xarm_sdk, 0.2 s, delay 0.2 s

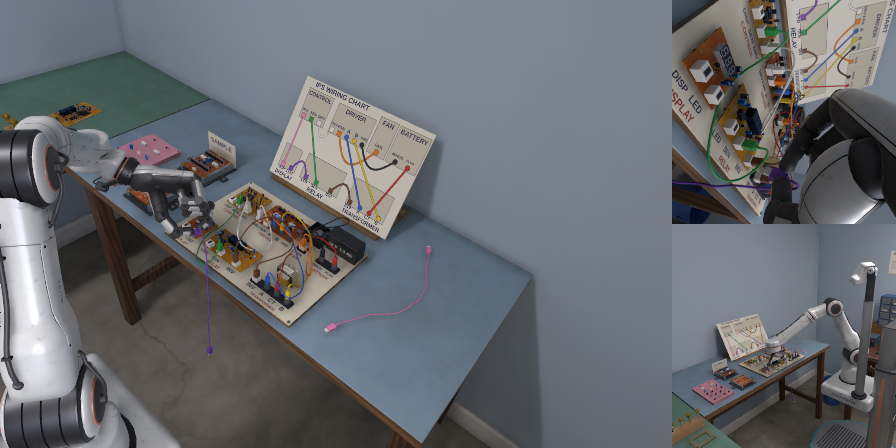R 488 215 928, -9 -77 -63, 99 -12 0, 0, tips 26 52 155, 26 80 157, 9 64 88, -14 61 79, -31 60 72. Base. Camera 10 -487 1719, 62 42 -66, 63 -77 11
arm.set_servo_cartesian([488.0, 214.6, 928.1, 179.9, 51.3, 83.0])
arm.set_gripper_position(0)
arm.move_thumb(25.7, 51.7, 154.5)
arm.move_index(26.3, 80.1, 156.8)
arm.move_middle(9.4, 64.4, 88.5)
arm.move_ring(-14.0, 60.6, 79.4)
arm.move_little(-31.3, 59.8, 72.1)
base.move(0.0, 0.0, 0.0)

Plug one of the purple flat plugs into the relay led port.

arm.set_servo_cartesian([531.7, 225.3, 884.0, 180.3, 53.6, 86.1])
arm.move_thumb(27.6, 64.5, 149.0)
arm.move_index(28.4, 67.4, 150.2)
arm.move_middle(9.5, 64.4, 88.4)
arm.move_ring(-14.1, 60.4, 79.0)
arm.move_little(-30.7, 59.7, 72.2)
